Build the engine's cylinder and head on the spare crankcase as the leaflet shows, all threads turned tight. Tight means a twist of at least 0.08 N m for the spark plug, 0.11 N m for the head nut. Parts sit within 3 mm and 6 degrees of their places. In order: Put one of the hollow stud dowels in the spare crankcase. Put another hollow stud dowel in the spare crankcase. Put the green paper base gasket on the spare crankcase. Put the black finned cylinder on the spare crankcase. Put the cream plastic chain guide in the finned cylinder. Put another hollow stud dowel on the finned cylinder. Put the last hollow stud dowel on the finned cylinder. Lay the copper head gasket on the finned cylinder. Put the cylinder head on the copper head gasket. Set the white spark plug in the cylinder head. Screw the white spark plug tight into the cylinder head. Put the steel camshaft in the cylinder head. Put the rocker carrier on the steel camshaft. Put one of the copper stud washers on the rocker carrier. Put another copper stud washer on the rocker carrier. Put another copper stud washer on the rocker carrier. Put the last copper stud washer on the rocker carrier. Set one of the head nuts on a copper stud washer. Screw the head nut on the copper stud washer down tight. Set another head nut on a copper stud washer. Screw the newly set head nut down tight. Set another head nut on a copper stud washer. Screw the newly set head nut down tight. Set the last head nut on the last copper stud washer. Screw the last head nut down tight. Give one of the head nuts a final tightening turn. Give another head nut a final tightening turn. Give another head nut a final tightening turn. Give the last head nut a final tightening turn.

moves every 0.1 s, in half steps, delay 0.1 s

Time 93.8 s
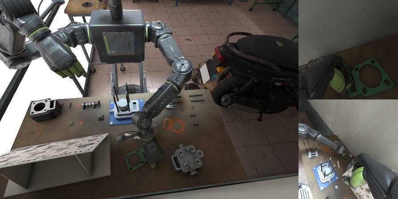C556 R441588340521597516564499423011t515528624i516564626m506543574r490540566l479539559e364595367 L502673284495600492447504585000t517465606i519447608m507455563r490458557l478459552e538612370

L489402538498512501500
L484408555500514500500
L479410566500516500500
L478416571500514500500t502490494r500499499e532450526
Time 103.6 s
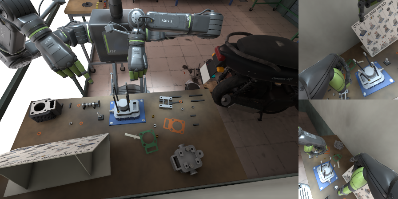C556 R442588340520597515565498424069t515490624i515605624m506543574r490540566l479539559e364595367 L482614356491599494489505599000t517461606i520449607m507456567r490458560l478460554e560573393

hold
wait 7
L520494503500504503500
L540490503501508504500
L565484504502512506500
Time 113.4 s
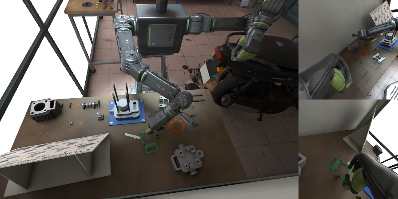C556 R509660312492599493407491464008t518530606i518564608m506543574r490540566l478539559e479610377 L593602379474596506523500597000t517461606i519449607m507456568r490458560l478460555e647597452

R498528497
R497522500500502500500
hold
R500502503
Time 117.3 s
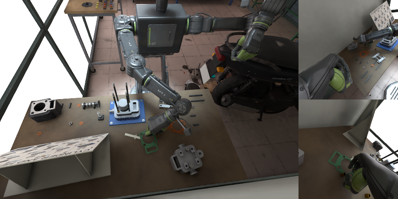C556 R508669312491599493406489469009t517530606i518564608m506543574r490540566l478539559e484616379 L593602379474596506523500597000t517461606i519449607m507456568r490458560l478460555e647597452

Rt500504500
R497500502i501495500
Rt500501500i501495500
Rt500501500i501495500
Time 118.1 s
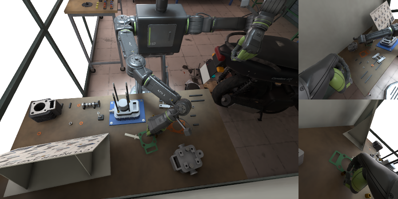C556 R508670312491599493406489469000t518534606i519553608m507543574r490540566l478539559e484616379 L593602379474596506523500597000t517461606i519449607m507456568r490458560l478460555e647597452

Rt501509496i502493495
Rt501509496i502493496m500500497r500500497l501500497
R497500502t500506498i500495498m500500497r500500497l501500497
Rt500501500i498499500m500500497r500500497
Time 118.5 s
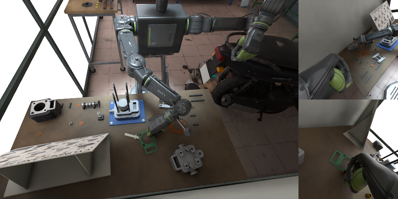C556 R508670312491599493406489469000t518539604i522550606m507543571r490540563l479539557e484617379 L593602379474596506523500597000t517461606i519449607m507456568r490458560l478460555e647597452

Rt500500501i498500501m500500497r500500497l500500498
Rt501502500i501497499m500500497r500501498l500501498
Rt501506498i501494497
Rt501507497i501493496m500501498r499501499
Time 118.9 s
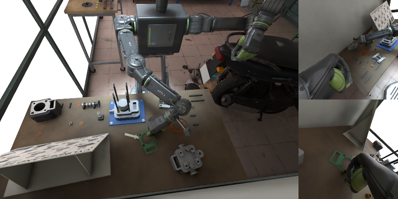C556 R508670312490599492406489469000t518539604i520550607m507544567r491540560l479539554e484617379 L593602379474596506523500597000t517461606i519449607m507456568r490458560l478460555e647597452

Rt501504498i501496497m500501500r499500500
Rt501497502i500505500m500501503r500500502l500499503
Rt500491503i498512501m500500506r500499506
Rt500489504i498513502m500500506
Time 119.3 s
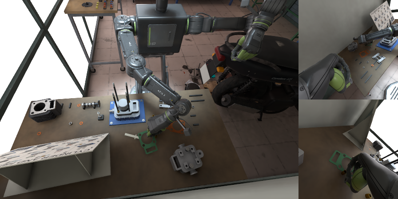C556 R508670312491599492406489469000t518540604i521551606m507544566r490541560l479540554e484617379 L593602379474596506523500597000t517461606i519449607m507456568r490458560l478460555e647597452

Rt500489504i498509501m500500505r500500504l500500502
Rt500491502m500499504r500500502l500500502 Lt500497499i500502499
R498502501t500492502
Rl500500502
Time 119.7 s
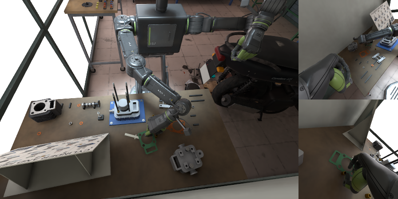C556 R508670312491599492406489469007t517531606i518564608m507544573r490540565l479539557e484617379 L593602379474596506523500597000t517461606i519449607m507456568r490458560l478460555e647597452

Lt501498499
hold
Rt501499501
Rt500503500
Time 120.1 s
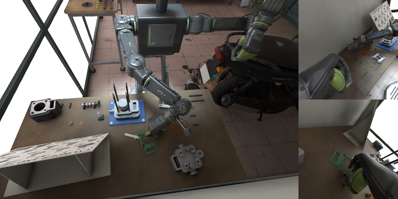C556 R508670312491599493406489469013t517526607i518564608m507543575r490540566l478539559e484617379 L593602379474596506523500597000t517461606i519449607m507456568r490458560l478460555e647597452

Rt500504499
Li500501499
R498488501
R498480501
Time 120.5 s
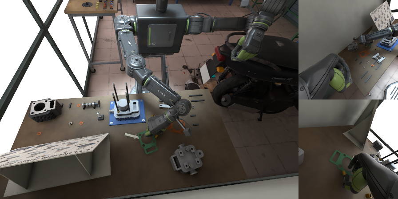C556 R508670312491599493406489469010t518529607i518564608m507543575r490540566l478539559e484617379 L593602379474596506523500597000t517461606i519449607m507456568r490458560l478460555e647597452

R500476503
R498480504
R497486502
hold
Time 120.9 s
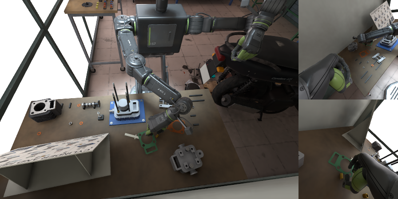C556 R509667312491599493406489469009t518529606i518564608m507543575r490540566l478539559e483615379 L593602379474596506523500597000t517461606i519449607m507456568r490458560l478460555e647597452

hold
R498498501500498500500
hold
R497498502500500500500
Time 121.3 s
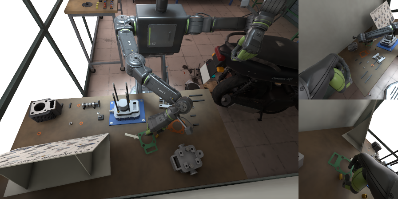C556 R508666312491599493406489468009t518529606i518564608m507543575r490540566l478539559e483614378 L593602379474596506523500597000t517461606i519449607m507456568r490458560l478460555e647597452

hold
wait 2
R497502502500498500500
R494506502 Lt500499499
R494506502500496500500
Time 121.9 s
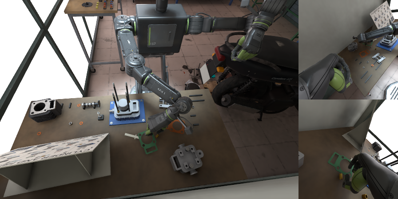C556 R508666312490599493406489468009t518529606i518564608m507543575r490540566l478539559e483615378 L593602379474596506523500597000t517461606i519449607m507456568r490458560l478460555e647597452

R494506502
R494508502498496501500
R494508502 Lt501498499
R494508502
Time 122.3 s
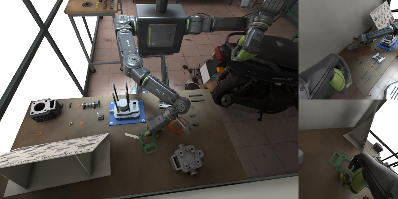C556 R507668312490599492407488465009t518529606i518564608m507543575r490540566l478539559e481616378 L593602379474596506523500597000t517461606i519449607m507456568r490458560l478460555e647597452

R497508502
R497508502
R498508501
R498508501
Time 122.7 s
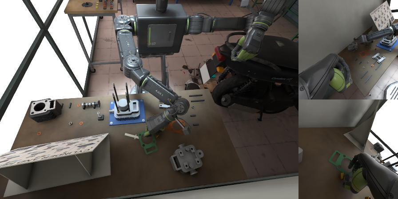C556 R507671312490599492407488465009t518529606i518564608m507543575r490540566l478539559e480617378 L593602379474596506523500597000t517461606i519449607m507456568r490458560l478460555e647597452

R500508503
R497508502
R497508502
R498508501
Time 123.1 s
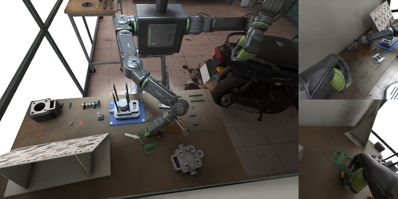C556 R507673312490599492407488465009t518529606i518564608m507543575r490540566l478539559e480618378 L593602379474596506523500597000t517461606i519449607m507456568r490458560l478460555e647597452

R500506503
R497498502
hold
hold
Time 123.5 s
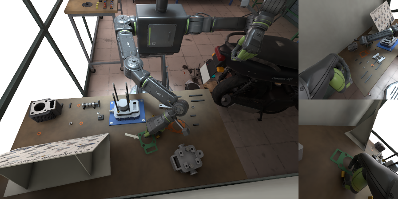C556 R507674312490599492407488465008t517530606i518564608m507543575r490540566l478539559e481619378 L593602379474596506523500597000t517461606i519449607m507456568r490458560l478460555e647597452

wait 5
R498500501t500503501i500495500
Lt500497499i500502499
Rt500503500i500495500
Rt500503500i501495500
